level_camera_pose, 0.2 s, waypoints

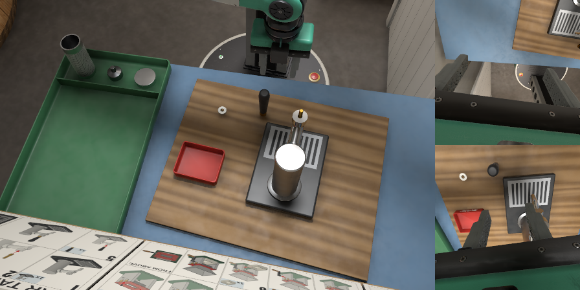R 81 723 528, 0 100 0, 98 0 -18, 50. L 389 566 422, 0 100 0, -95 0 30, 110. Camera 1785, -6 89 44, 100 6 0
R520681382500600500598500482050 L597642356500600500405500530110

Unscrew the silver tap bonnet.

R524681375501600500577499436049
